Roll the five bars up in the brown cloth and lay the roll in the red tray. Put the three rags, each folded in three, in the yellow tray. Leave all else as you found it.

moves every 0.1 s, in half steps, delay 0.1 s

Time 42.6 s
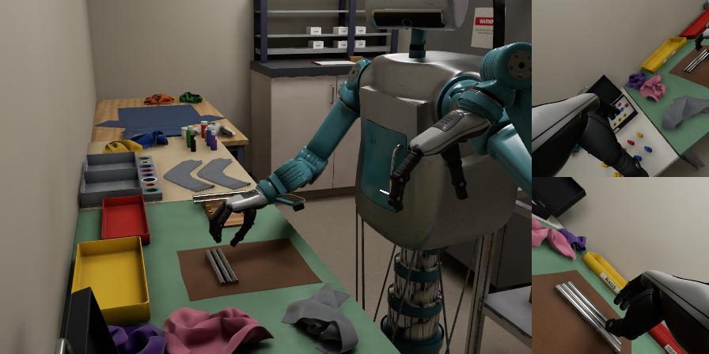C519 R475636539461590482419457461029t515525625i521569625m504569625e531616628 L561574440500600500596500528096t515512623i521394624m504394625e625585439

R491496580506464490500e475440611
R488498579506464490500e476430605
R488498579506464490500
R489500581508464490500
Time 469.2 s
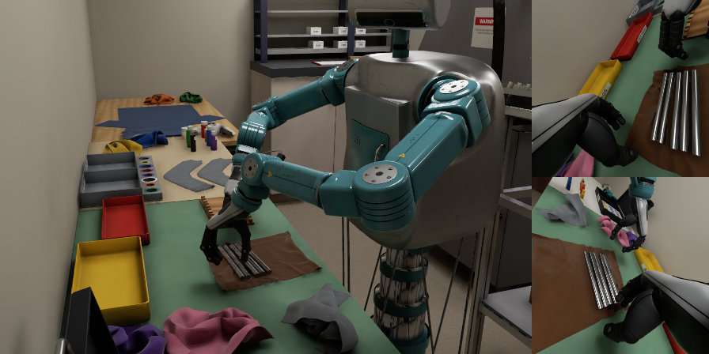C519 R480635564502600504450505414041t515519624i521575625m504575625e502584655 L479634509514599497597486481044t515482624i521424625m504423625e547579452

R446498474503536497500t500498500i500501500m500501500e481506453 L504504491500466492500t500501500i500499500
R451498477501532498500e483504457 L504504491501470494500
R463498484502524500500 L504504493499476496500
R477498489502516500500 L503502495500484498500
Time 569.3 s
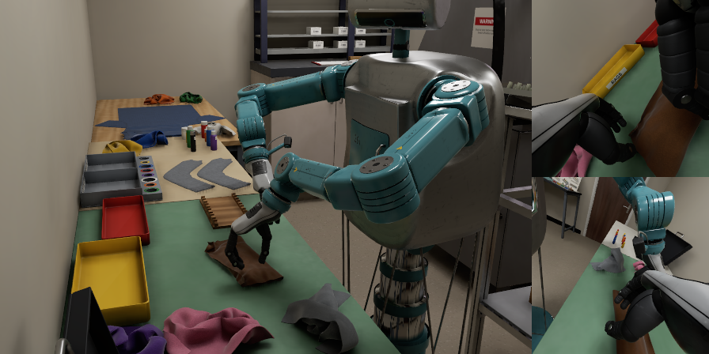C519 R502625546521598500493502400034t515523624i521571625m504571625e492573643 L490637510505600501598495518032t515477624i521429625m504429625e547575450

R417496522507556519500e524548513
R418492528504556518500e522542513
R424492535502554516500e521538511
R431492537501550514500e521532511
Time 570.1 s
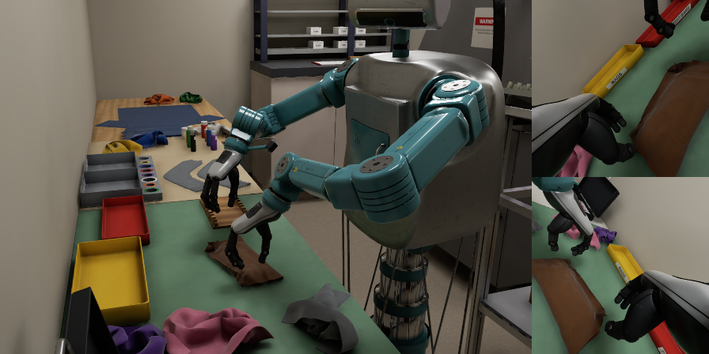C519 R471622559500600498427498431034t515523624i521571625m504571625e501589647 L490637510505600501598495518032t515477624i521429625m504429625e547574450

R493498504500506502500
hold
hold
hold
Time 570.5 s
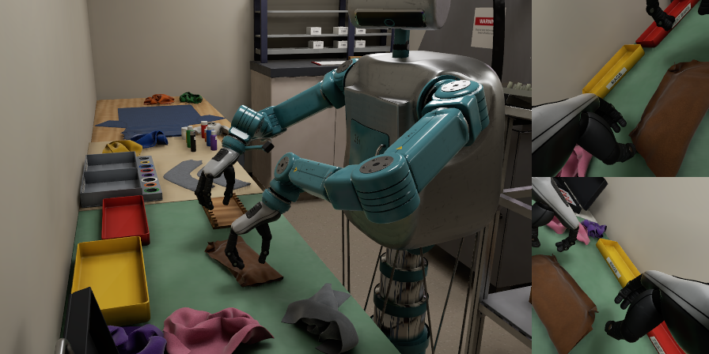C519 R468622560497600498423497437034t515523624i521571625m504571625e502590648 L490637510505600501598495518032t515477624i521429625m504429625e547575450

R500506500 L502500500t500501500i500499500m500499500
R501514498 L502500500499498502500
R501530496 L504500501499494504500
R501544494 L509498502500492508500
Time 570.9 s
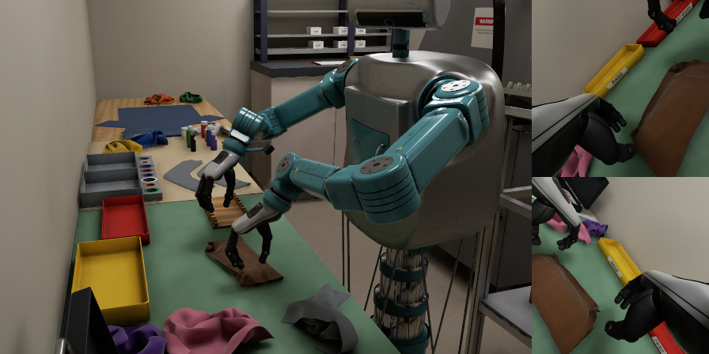C519 R469624560497600498423497437034t515523624i521571625m504571625e502590648 L490637510504600500598496519034t515477624i521429625m504429626e547575450

R502552493 L508498500498490509500
R503550495500498500500 L508498498498490509500
R503536495 L506498501498494507500
R501520498
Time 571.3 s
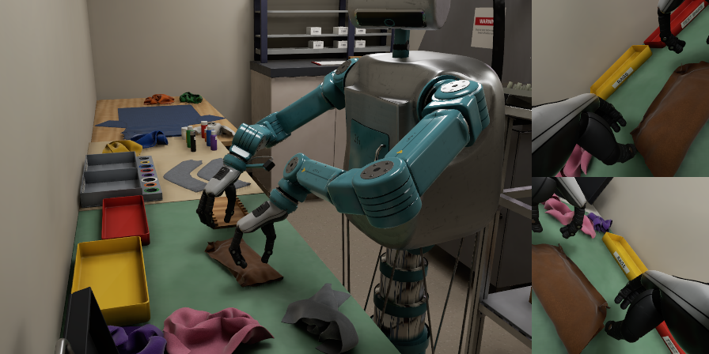C519 R469634559498600498423497436034t515523624i521571625m504571625e505595647 L492636510498600500597502526034t515478624i521428625m504428626e547577451

R501508498
hold
R500500500
hold
Rt501499500m500501500
R500504498 L498502500
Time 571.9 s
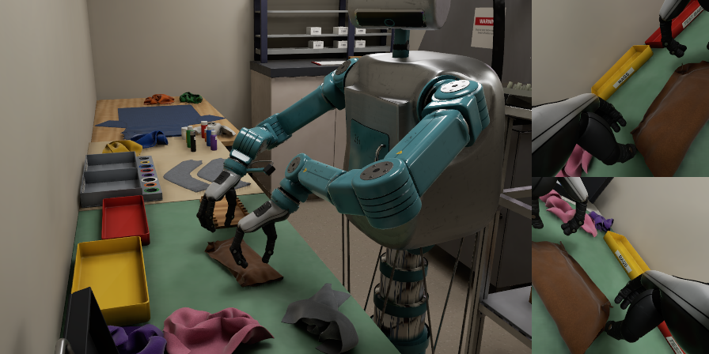C519 R469636559498600498423497436034t515523624i521571625m504571625e505596647 L492636510497600499596503526034t515478624i521428625m504428626e547577451

R501510496502502500500t500498500i500502500m500502500 L494508501501498498500t500502500i500498500m500498500
R502520493503504497500 L488520501503498495500
R502530491505504495500t500498500i500502500m500502500 L484530500502498493500t500503500i500498500m500498500
R502532491503504495500 L486534501501498494500
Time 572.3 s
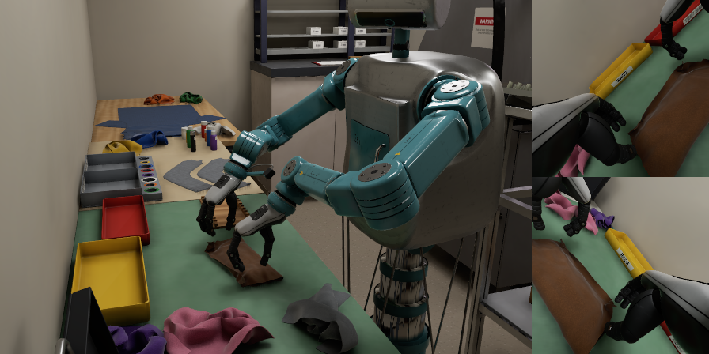C519 R469639558499600500422499437037t515521624i521573625m504573625e505597645 L490639511500600500596500527037t515479624i521427625m504427626e547578452

R502530493503502495500i500501500 L490532500501498496500
R503528495 L494528501
R501526498 L498524500
R500522500500502500500 L500520500500500500500e497502505
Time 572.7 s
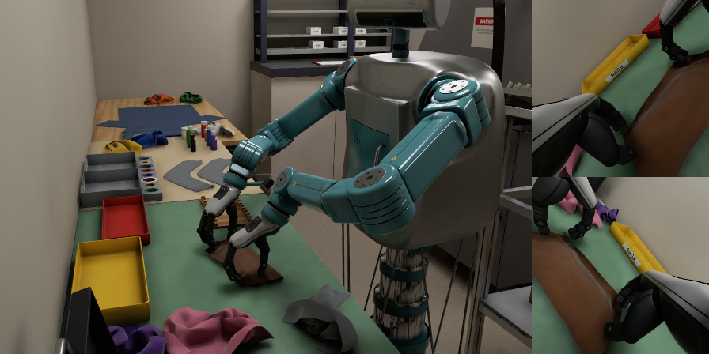C519 R470646556502600502421503438039t515520624i521574625m504574625e506599642 L488646511503600501596497528039t515481624i521426625m504426626e546581454

R500518502 L500518500
R500512500 L500512500
L500506500
R500506500 L500504500
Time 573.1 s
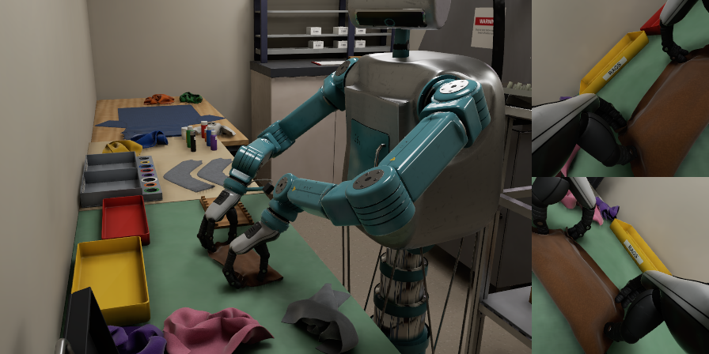C519 R470648556502600501421502439039t515520624i521574625m504574625e507601642 L488649511502600501596498528039t515481624i521426625m504426625e546582455

hold
Li500499500m501499500
hold
Rt500501500i500499500m500499500 Lt500498500i500501500m500501500
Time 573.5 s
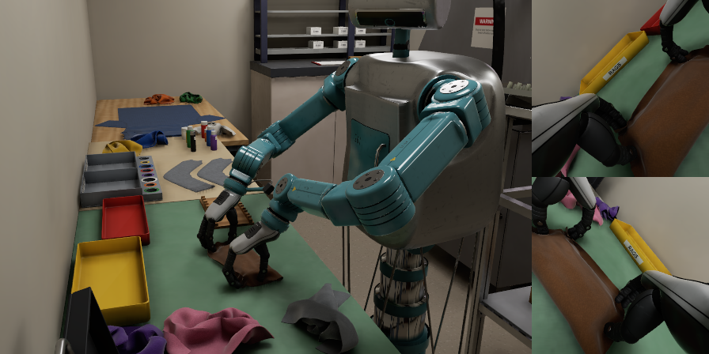C519 R470649556501600501421502439039t515520624i521573625m504574625e507601642 L488649511502600501596498528039t515481624i521426625m504426625e546582455

Rt500505500i500497500m500498500 Lt500494500i500503500m500502500
R500506502t501511498i500494499m500496499 Lt501488498i500507499m500504499
Rt501515497i500491498m500495498 L502504500t501484497i500510498m500505499
Ri500492499m500495499 Lt501487497i500509498m500505499
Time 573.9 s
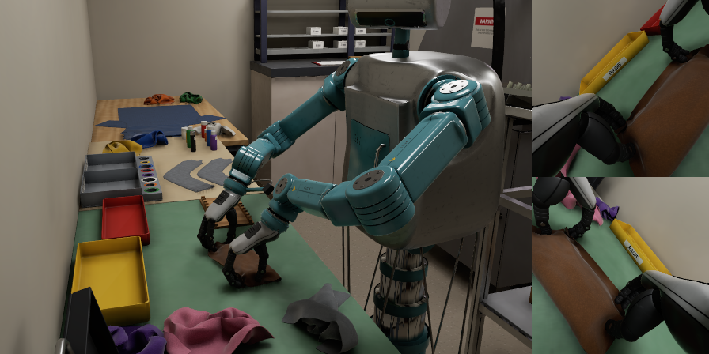C519 R470649556501600501421502439028t516527623i521569624m504571625e507601642 L488649511502600501596498528029t516474623i521431625m504429625e546582455

R501504504t500508499m500496500 Lm500505499
Rt500505499i500496499m500497500 Lt500495499i500504500m500504500
Ri500496500m500497500 L500502500t500497500m500503500
Rt500503500i500496500m500497500 Lt500497500i500503500m500503500
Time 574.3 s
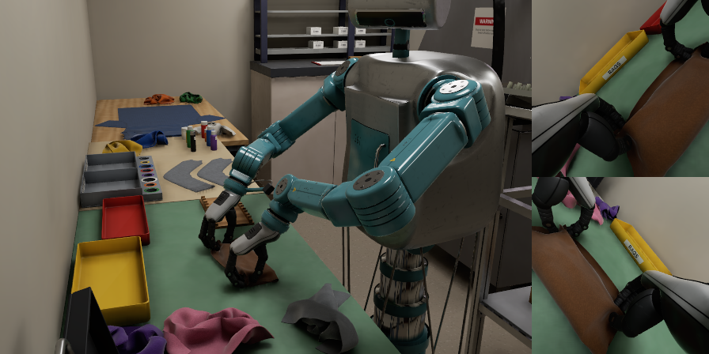C519 R470649556502600501421502439012t516537621i521562623m504566624e507601642 L489649511503600501596497528012t516464621i521438623m504435624e546582455

Lt500496500i500503500m500503500
R500504502t500503500i500497499m500497500 Lt500495499i499503500m500503500
Rt500504499i500496499m500497500 L500502500i499503500m500503500
R501504504t500504499i500496499m500497500 Lt501495499i500504499m500503500
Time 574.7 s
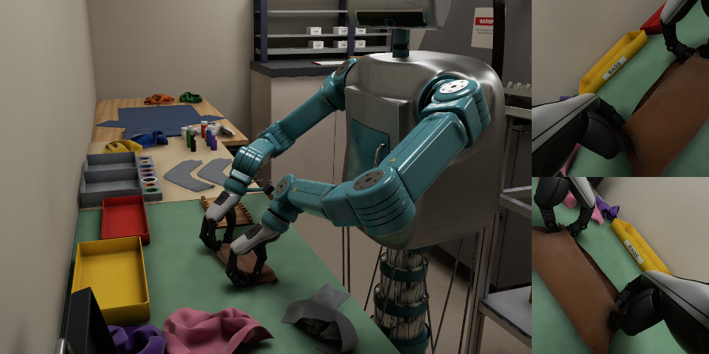C519 R470649556502600501421502439007t516539622i521559623m504562624e507601642 L489649511502600501596497528006t516461621i521441624m504438624e546582455

Rt500505499i500496500m500497500 Lt501495499i500504499m500503500
L502504500t501496499
Rt500504499i500495499m500497500 Lt501496499i500504499m500502500
Rt500505498i500494498m500497499 Lt501494498i500505498m500503499
Rt500506498
R501506504m500497499 L502504500t501494498i500506498
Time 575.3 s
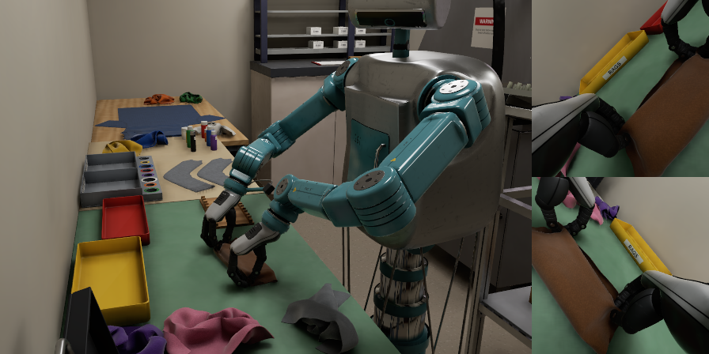C519 R470649557502600501421502439001t517542621i521557624m504558624e508601642 L489649511502600501596498528001t516459621i521443623m504442624e546582455

hold
Rt500506498i499494498
R501506504 Lt501494498m500502500
L502504500
hold
Ri500493498 Lt500493498i499507498
L502504500500500498500
Lm500502499
Rt500507498
R501506504t500510496i499491497m501497499 Lt501489496i499510497m500504499
Rt501519491i499485494m501494498 Lt502480491i499516494m500507497
Rt502522489i499483492m501493497 Lt503478489i499518493m500508497
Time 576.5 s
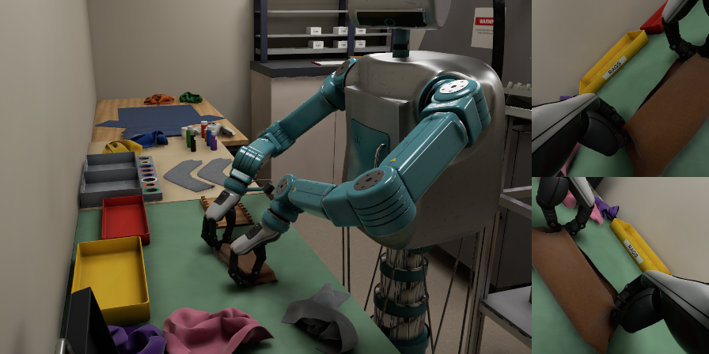C519 R470649557502600501421502439000t517542622i521557624m504556623e508601642 L489649511503600501596497528000t516458622i521443624m504444624e546582455

Ri499482492 Lt503477488i499518492
Rm500494497 Lt503476488i499519492m501508496
Rm500493497
Rt501521490
Lt501476488m500507497
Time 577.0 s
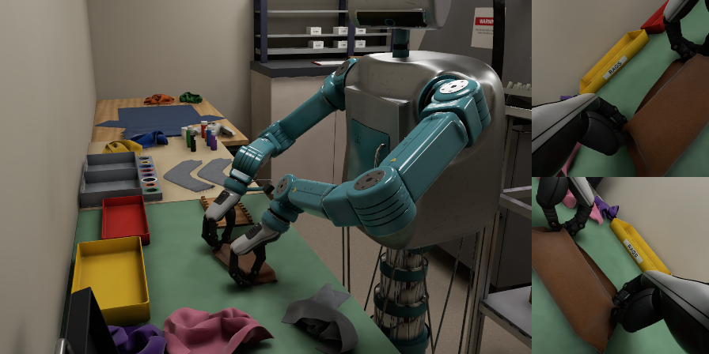C519 R470649557502600501421502439000t518544621i525557624m505554623e508601643 L489649510503600501596497528000t518457622i527445624m505447623e546582454

Li492516493
Ri495482492m500493497
Lt502476488
L502506500t502476488i494519491
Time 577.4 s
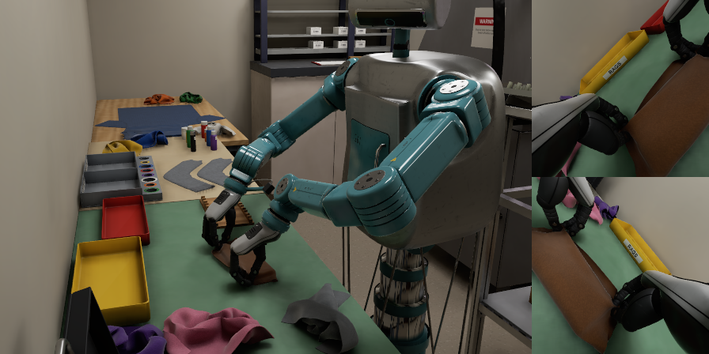C519 R470649557502600501421502439000t517545621i524557624m505554623e508601643 L489649511503600501596497528000t517456622i526444625m504448623e546582455

R500504502t502521489i497480492 L502504500m501506497
R503500503 L504500499
R503496505 L504496499
R505492505t503522489i498480491m500493497 L504490499i502522490
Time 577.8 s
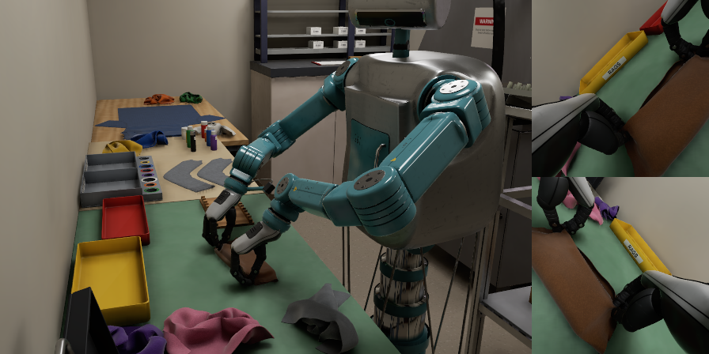C519 R470648557502600501421502439000t516545621i522557625m504554623e508601643 L489649511503600501596497528000t516456622i518442625m504448623e546582454

R505488503 L504486501
R505484503 L504484501
R505484503t504523489i503479491m501493497 L504484501
R505486503 L505486503
